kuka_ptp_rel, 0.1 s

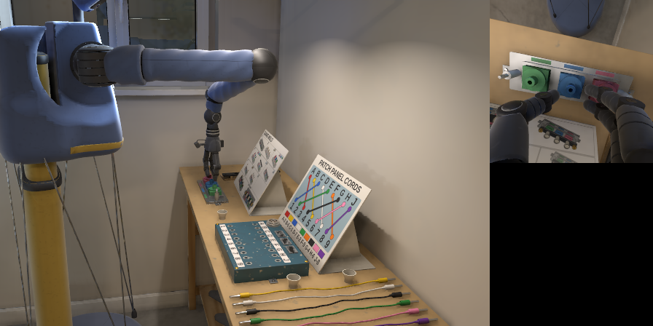R joints 93 27 -113 121 -70 -9 98, 580 -70 946, 0 0 -100, 11 99 0, 44, tips 0 -33 177, 15 33 178, -15 33 178. Torso joints 840. Base. Camera -226 -1920 1566, 45 85 -27, 89 -46 2

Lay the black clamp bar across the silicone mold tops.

PTP_REL {A1 0.11, A2 -0.88, A3 0.53, A4 -1.68, A5 -0.20, A6 0.95, A7 -0.62}
GRIP(46.4)
SET_torso({t1 0.9})
